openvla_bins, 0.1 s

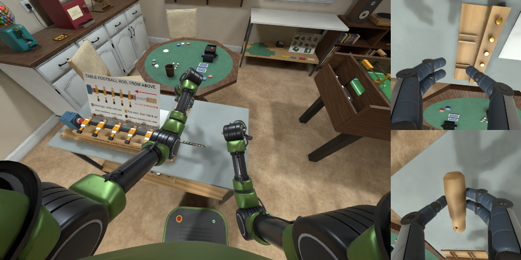R 220 41 814, 8 38 92, -57 78 -27, 25, tips 0 -21 145, 12 22 146, -12 22 146. L -61 -161 881, 8 45 89, -97 -17 17, 34, tips 0 26 146, 12 -25 146, -12 -25 147. Base. Camera 1543, 0 -57 -82

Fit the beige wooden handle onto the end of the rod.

128 128 128 128 128 128 21 128 128 128 128 128 128 128 128 128 128 128 128 128 128 128 70 128 128 128 128 128 128 128 128 128 133 143 121
